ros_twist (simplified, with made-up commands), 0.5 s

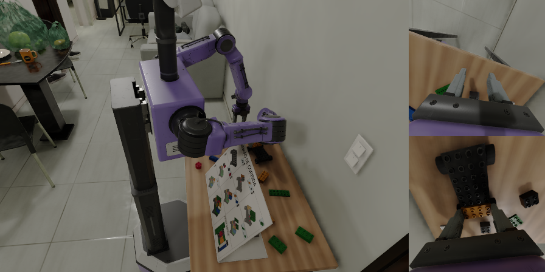R 511 54 47, 0 17 -99, -100 -1 0, 63. L 495 249 53, 0 0 -100, 100 -6 0, 48. Base. Camera -88 -759 934, 25 71 -66, 95 -31 3

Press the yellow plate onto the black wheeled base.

right_twist: {linear: {x: 0.000, y: 0.000, z: 0.004}, angular: {x: 0.00, y: 0.00, z: 0.00}}
right_gripper: {position: 0.050}
left_twist: {linear: {x: 0.000, y: 0.000, z: 0.000}, angular: {x: 0.00, y: 0.00, z: 0.00}}
left_gripper: {position: 0.048}
cmd_vel: {linear: {x: 0.000, y: 0.000}, angular: {z: 0.000}}
